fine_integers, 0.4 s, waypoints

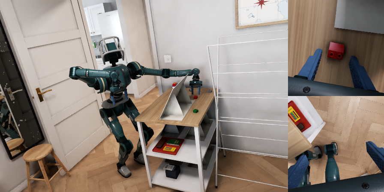R 409 -255 997, 0 0 -100, 0 -100 0, 110. L 556 501 808, 8 -29 -95, -97 -25 0, 52. Base. Camera 1716 -1081 1531, -73 60 -33, 67 73 -17
40930,-25477,99736,31416,-25,24,11000,55554,50070,80754,23263,-17936,3538,5230,0,0,0

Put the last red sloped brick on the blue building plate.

40929,-25477,99734,31417,-28,23,11000,55726,49297,78394,23279,-17925,3552,5230,4,-7,-1
